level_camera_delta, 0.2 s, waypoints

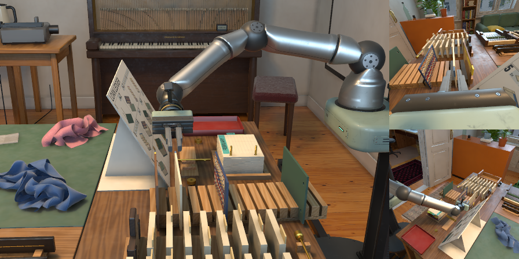R -49 449 1066, 10 34 -93, -99 0 -11, 13. Base. Camera 575, 0 35 94, 100 -1 0

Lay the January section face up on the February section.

R502512472499500498500 B500500500
